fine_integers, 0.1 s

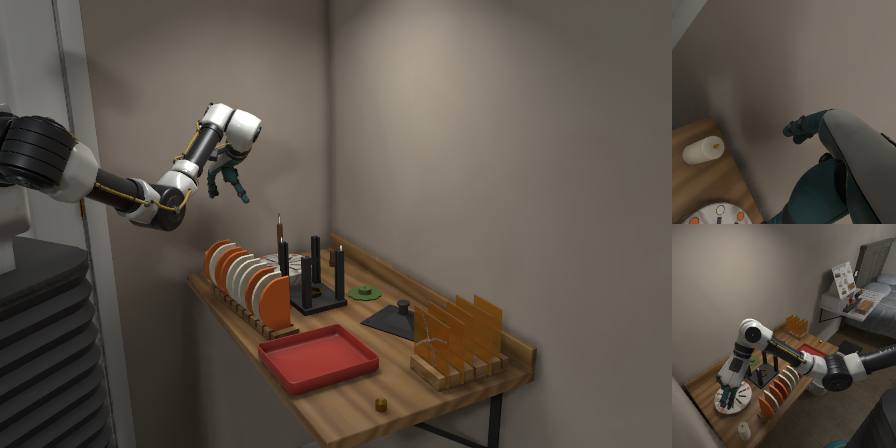R 636 -112 246, 25 -5 -97, 18 98 0, 96, tips 15 -12 123, 23 106 124, 6 106 125, -10 40 66, -21 39 60. Base. Camera -679 -1055 666, 86 41 -30, 43 -90 -1
63628,-11233,24608,2622,28718,-353,9600,1507,-1225,12300,2324,10559,12427,611,10630,12534,-1005,4013,6630,-2132,3925,5996,0,0,0

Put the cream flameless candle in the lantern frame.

63619,-11264,24613,2627,28726,-341,9600,1492,-1200,12307,2262,10562,12425,543,10631,12533,-1010,4030,6616,-2109,3929,6002,-840,-406,345
